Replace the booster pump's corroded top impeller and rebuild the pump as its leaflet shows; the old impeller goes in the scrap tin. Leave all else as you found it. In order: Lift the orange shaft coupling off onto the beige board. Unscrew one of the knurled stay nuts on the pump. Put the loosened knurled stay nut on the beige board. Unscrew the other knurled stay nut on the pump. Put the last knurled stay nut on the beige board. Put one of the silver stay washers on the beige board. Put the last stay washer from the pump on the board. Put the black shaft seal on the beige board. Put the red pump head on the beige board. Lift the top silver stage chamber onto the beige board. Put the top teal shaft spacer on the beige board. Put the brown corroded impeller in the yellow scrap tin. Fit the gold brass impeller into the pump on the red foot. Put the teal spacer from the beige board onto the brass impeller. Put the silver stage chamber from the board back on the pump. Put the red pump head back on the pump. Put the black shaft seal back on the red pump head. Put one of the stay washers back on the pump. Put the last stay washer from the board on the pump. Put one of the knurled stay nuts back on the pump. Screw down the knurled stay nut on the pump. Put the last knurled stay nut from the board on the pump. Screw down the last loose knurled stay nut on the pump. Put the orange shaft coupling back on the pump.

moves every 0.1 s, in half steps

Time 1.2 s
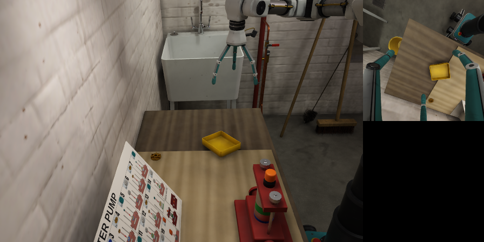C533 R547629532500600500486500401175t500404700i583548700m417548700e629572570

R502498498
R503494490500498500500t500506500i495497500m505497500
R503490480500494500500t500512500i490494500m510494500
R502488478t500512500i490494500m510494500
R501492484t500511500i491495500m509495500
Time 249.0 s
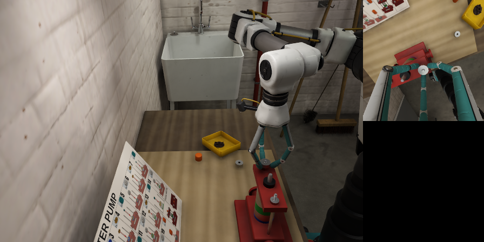C533 R551638409500600500583500556026t500480700i517509700m484510700e549569501

R500500498500618500500t500512497i486493496m511493496e506478503
R500498498500638500500
R503498496500644500500t500509497i487495496m511492496
R503498496500646500500i486495496e510464502
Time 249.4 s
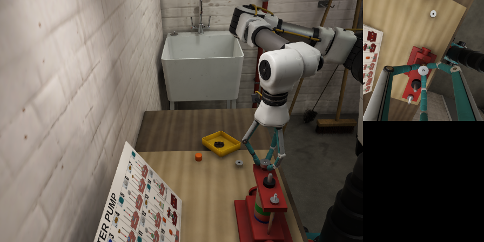C533 R550638409500600500598500482024t500482699i516508700m484510699e550564501

R503498496500646500500
R503498496500646500500
R502498498500646500500e510468500
R500498498500646500500
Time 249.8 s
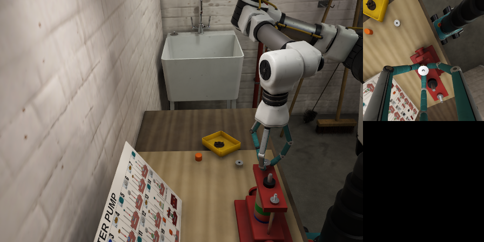C533 R551638409500600500538500408023t500482699i516508700m484511699e552558501

R500498498502646500500t500510497i485495495m512491495e513460496
R500498498500646500500t500511497i483493494m514490494
R500498498500646500500t500512497i481493494m515489494e517456497
R500498498500648500500i481493493
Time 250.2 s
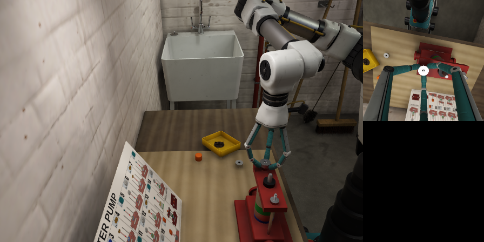C533 R551638409500600500453500412023t500483699i516508700m484510699e554551500

R500498498500648500500
R500498500500646500500e520456489
R500498500500646500500
R500498500502646500500e525448486
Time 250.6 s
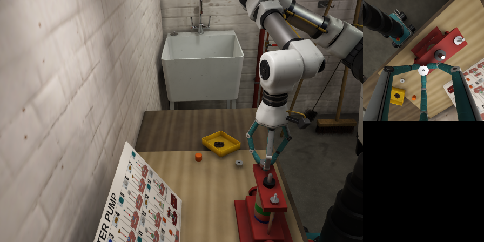C533 R551638409500600500404500471023t500483699i516508699m484510699e557543498

R502498500502646500500
R502498500500646500500e529448482
R502498500500642500500t500512496i481494493
R502498502500620500500
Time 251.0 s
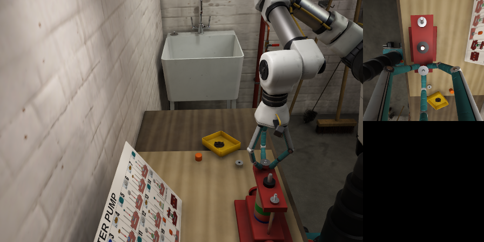C533 R550638409500600500423500564023t500482699i515508699m484510699e562534494

R504498501502590500500
R504498501502552500500
Ri481495494
R504498501500506500500
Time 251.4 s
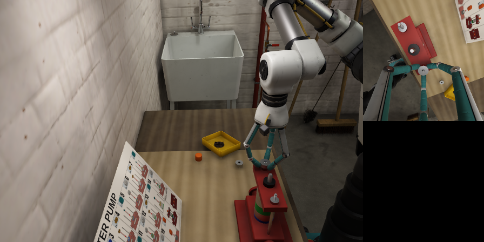C533 R550638409500600500446500584023t500482699i515508699m484510699e565530492

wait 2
Rt500509497i485496495m511492496
Rt500503499i495499499m504497499
Rt500499500i501500500m499500500
R504494501t500499500i501501500m499501500
R504480501t500499500i501501500m498501500
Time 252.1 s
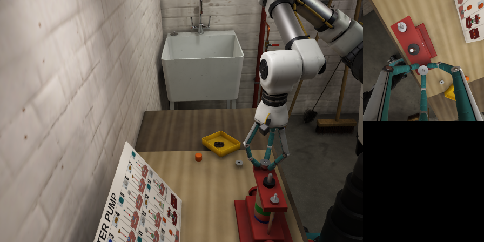C533 R550638409500600500446500584026t500480699i517509700m483510700e565530493

R502464500t500498500i501502500m498501500e511486506
R502444502500492500500t500495500i504503500m495503500
R500436510500480500500t500491500i508505500m493504500
R497444532500464500500t500493500i506504500m494503500
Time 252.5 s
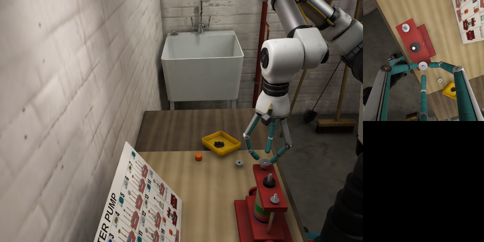C533 R550630410500600500442500582039t500474699i522513700m478513700e567527495

R495466558500446500500
R493496586500422500500
R490522602502400500500e497558609
R490542604502384500500e497570607
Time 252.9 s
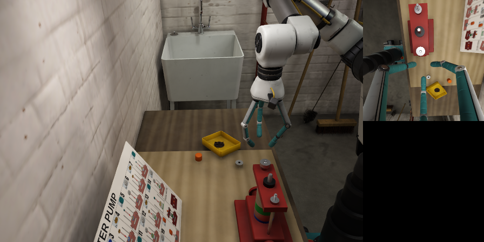C533 R549628424500600499414500551046t500470699i525515700m475515700e568533511

R491552598502378500500e499576599
R492558588502376500500e502578591
R491562580500378500500e505580584
R492566574502378500500e508578576
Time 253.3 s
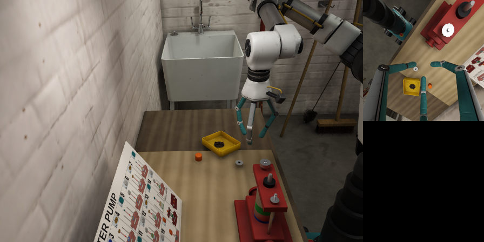C533 R547638440500600499402500479046t500470699i525515700m475515700e568546528

R493570570502376500500e511578571
R493574568502376500500e514574563
R494580564500378500500e519570560
R497590560500378500500
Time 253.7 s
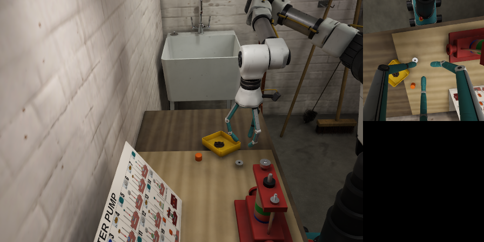C533 R545651453500600500443500418046t500470699i525515700m475515700e570559539

R496600554500382502500
R497606544500392502500
R499606532502410502500e507564521
R501588516502438500500
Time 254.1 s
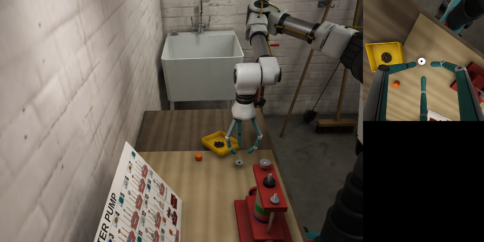C533 R544670462500600499506499400046t500470699i525515700m475515700e572572546

R501564506502464500500
R500534500500484500500
hold
hold
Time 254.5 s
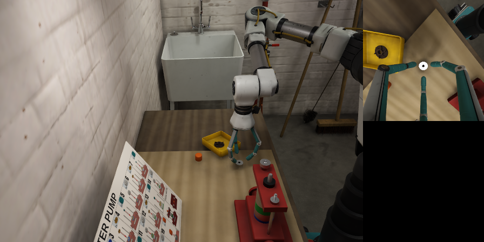C533 R544678463501600500522500403046t500470699i525515700m475515700e571576545

hold
R503518496t500503500i497498500m502498500
R502538498t500505500i495497500m504497500
R502546498t500505500i495497500m504497500
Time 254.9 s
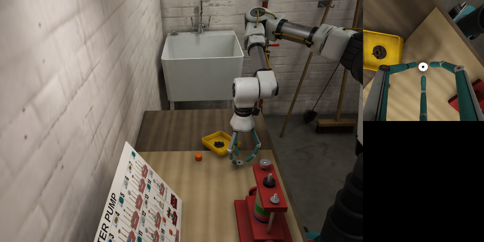C533 R544681463501600500522500402040t500473699i523513700m477513700e570578545

R502538498t500505500i495497500m505498500
R503522496t500505500i495497500m505498500
Rt500505500i495497500m504498500
Rt500505500i495497500m504497500
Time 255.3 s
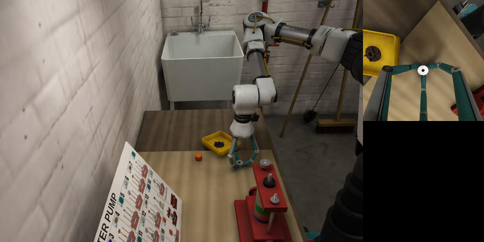C533 R544687463501600500522500402027t500480700i516509700m482511700e569582545

Rt500501500i495497500m504497500
Rt500503499i495497498m504498499
Rt500507498i491494496m509495497
R500494498t500510497i489494495m510494496
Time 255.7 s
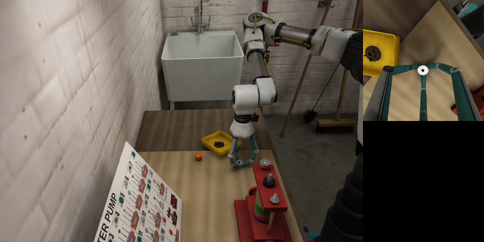C533 R544687463500600500522500402024t500480700i515508700m484510700e569582545

R500486498t500509497
R500466498
R502444498500496502500i491493496m510494496e513462508
R503412492500484500500e515446508
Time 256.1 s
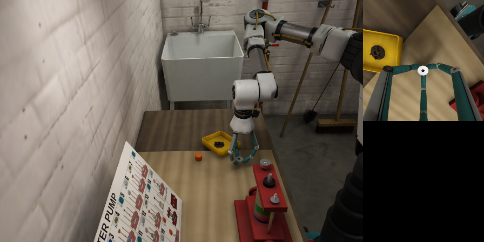C533 R544680463500600500523500403024t500481699i514509699m484510699e570579545

R502388484500466500500
R503376468502446500500
R504376452502430500500
R506380434502416500500e484430459
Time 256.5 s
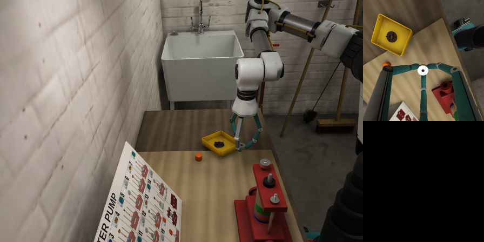C533 R544659457500600500554500416024t500481699i515509699m484510699e571567543

R507386420500408498500e478434448
R508394408500400498500e470444434
R508402400500394500500e465456426
R509412392500388500500e462462419
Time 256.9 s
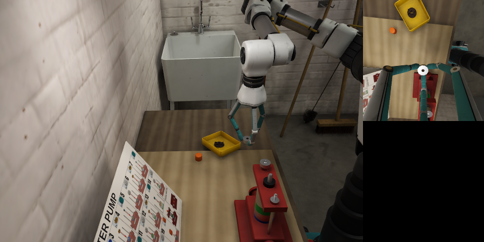C533 R545641441500600500593500463024t500481699i515509699m484510699e565556531

R510418388500386500500
R510426382500384500500
R509434378500384500500e459490398
R510442374500384500500e462496395
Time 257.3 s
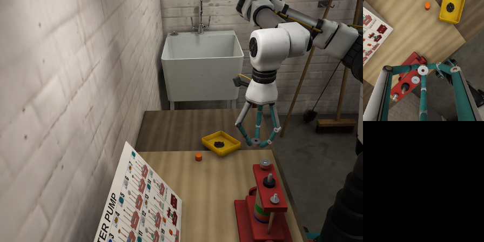C533 R546630424500600500597500523024t500481699i515509699m484510699e558552513

R510446372500386500500e465500385
R510454370500392500500e470506384
R511464368498398500500i491493497m509493497e475512379
R511482366498406500500e479520375
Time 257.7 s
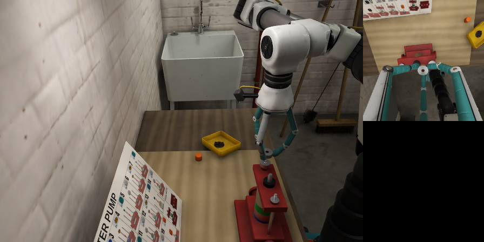C533 R548621398500600500556499583024t500481699i515509699m484510699e552552492

R511500368498416500500e485526376
R509526390500430500500
R507546416498446502500
R506554452498466502500
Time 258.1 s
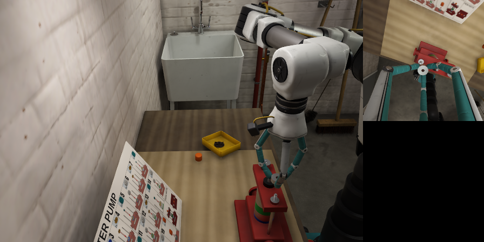C533 R549626379500600501518499598024t500481699i515508699m484510699e550557472

R503550478498482502500
R503532494
hold
hold
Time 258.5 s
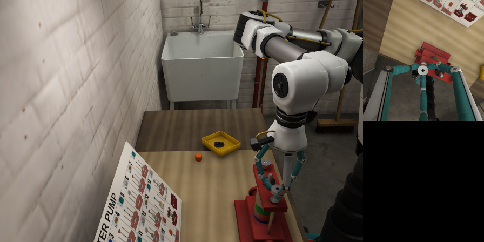C533 R549632378500600500512500599024t500481699i515508699m484510699e549562470

hold
R502502500
R500506502500498500500
R500510502
R500512502
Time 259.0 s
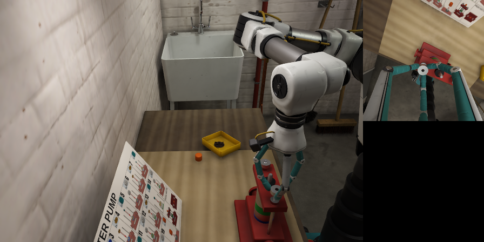C533 R549633378500600500512500599024t500481699i515508699m484510699e549563470

R502516500
R502520498e498506498
R502520498
R502516498
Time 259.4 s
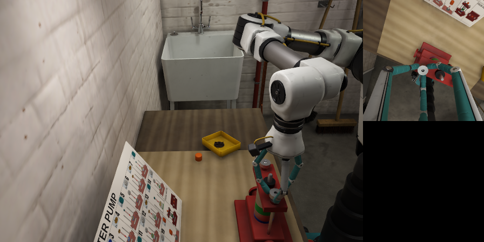C533 R549636379500600500512500599024t500481699i515508699m484510699e548564470

hold
R502504498
hold
hold
hold
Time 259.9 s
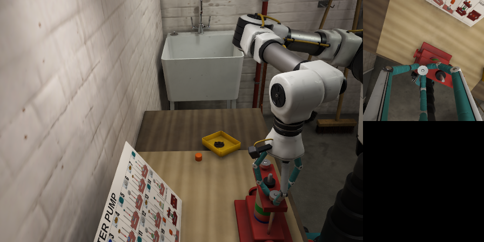C533 R549637379500600500512500599024t500481699i514508699m484509699e548564470

R502500498500524500500t500510497i490491496m511492496
R502500498500550500500t500512496i487490495m514490494
R502500498500588500500t500513496i486490495e506478501
R502500498500614500500
